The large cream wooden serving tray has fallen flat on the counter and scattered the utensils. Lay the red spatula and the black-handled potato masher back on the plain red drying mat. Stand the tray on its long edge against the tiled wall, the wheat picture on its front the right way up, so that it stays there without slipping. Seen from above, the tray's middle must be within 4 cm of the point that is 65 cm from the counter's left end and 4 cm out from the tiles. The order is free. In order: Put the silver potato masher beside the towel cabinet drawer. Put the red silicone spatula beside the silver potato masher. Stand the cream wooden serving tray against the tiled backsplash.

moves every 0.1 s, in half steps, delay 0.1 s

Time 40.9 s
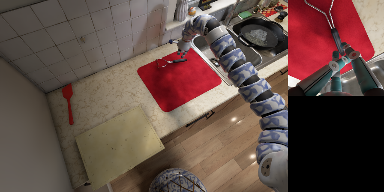C562 R565707442495600508561497579029t500532632i513513655m485508656e599636378

Rt500473514i502497461m500500460
Rt500476510i511503464m493505462
Rt500480509m493506475
Rt500488505i502503490m498504491
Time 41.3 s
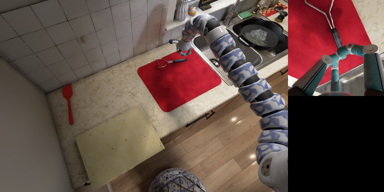C562 R565707442495600508561497579015t500519638i513505628m487504628e599636378

Rt500496501i502502497m498502497
hold
R493496497
R480496499502504502500
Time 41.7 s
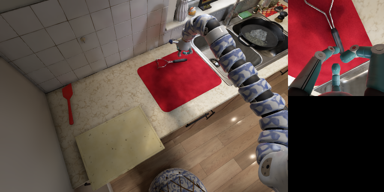C562 R565707442495600508561497579010t500501646i516509609m484509610e599636378

R454494501505508505500
R425492502507512509500
R397488502508514511500
R375486501510518515500
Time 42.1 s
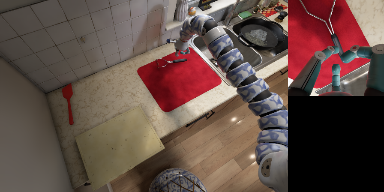C562 R559707442493599510564497577010t500500646i516510609m484510609e596637378

R363484501511520517500
R356484498511520519500
R353482495509520519500
R353484491509520519500
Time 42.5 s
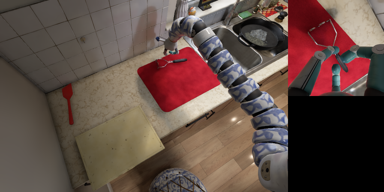C562 R541705443488598514571498571010t500500646i516510609m484510609e584638377

R356484484507520521500
R355486480505520521500
R357486476506518523500
R356488472504518524500e426502479
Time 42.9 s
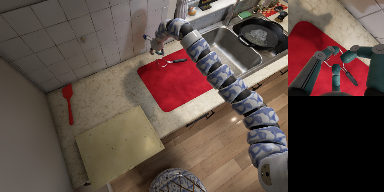C562 R514702442478595521579505561010t500500646i516510609m484510609e570639375

R359488467502518524500
R361488463502518524500
R358486459500518524500
R359486455500518524500
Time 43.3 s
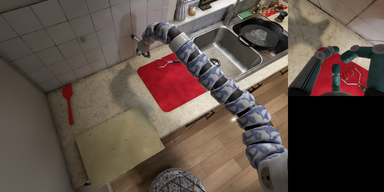C562 R490700437468592524583515553010t500500646i516510609m484510609e558640371

R361486451498516525500
R364486448496516525500
R368488444496514525500
R367488440494514525500e430506466
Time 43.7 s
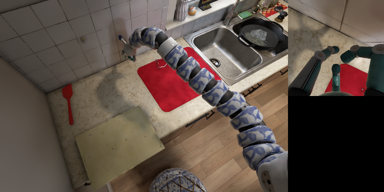C562 R467698430459587526585527545010t500500646i516510609m484510609e545642367

R366488434494514525500e432502464
R368486432492514526500e429502462
R373488429490514526500e433510462
R375488426488514526500
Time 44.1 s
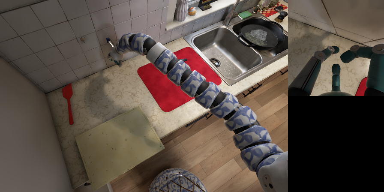C562 R448697422450583526584539537010t500500646i516510609m484510609e533642361

R378490422488512526500
R378490416486512526500
R379490414486510525500
R383490411484510525500
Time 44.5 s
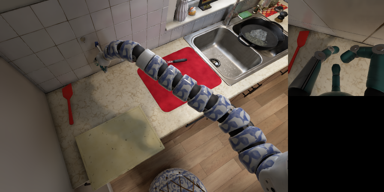C562 R424694408440576524579555527010t500500646i516510609m484510609e523644354

R387488410484510525500e438504453
R388488406484510525500
R392488402481508523500
R393486399481508523500
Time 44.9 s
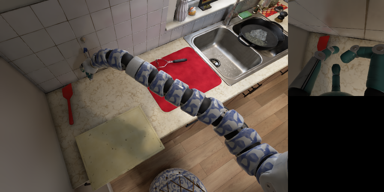C562 R405693394431570520573567516010t500500646i516510609m484510609e512645346

R397488397479508523500
R400488394479508523500
R405488395479506521500
R412490400479504520500
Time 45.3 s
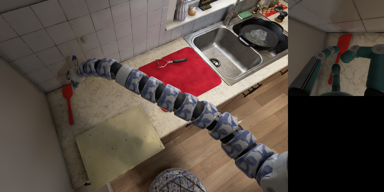C562 R388691377423562516564577505010t500500646i516510609m484510609e502645337

R426490416482504517500
R445490436488504514500
R467494459491504509500
hold
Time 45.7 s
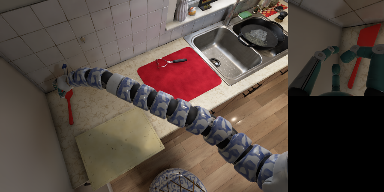C562 R374689363418556511556583495010t500500646i516510609m484510609e494647329

hold
hold
hold
R502500498
R502512498e500520498
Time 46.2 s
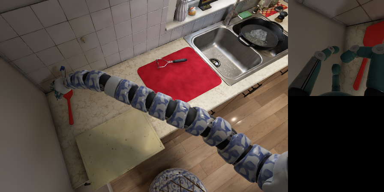C562 R372689360417555511554584492010t500500646i516510609m484510609e493647328

R502528498e498538500
R502548498e498552500
R500552498e498556498
R501560496e498564500
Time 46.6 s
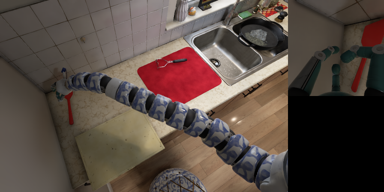C562 R372694360417555511554584492010t500500646i516510609m484510609e493651327

R499552496e498558500
R502552498e498558502
R502550498e498554502
R502550498e498552502
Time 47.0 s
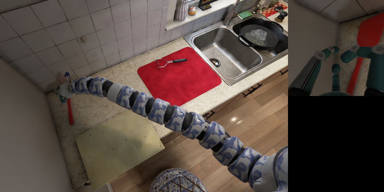C562 R372704360417555511554584492010t500500646i516510609m484510609e493661327

R502550498e500554498
R502552498e498558500
R502544498e500548498
R501536496e500542500
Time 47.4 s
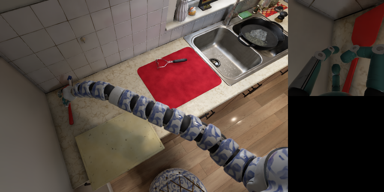C562 R372712360417555511554584492010t500500646i516510609m484510609e493669327

R501524496
hold
hold
R502498500
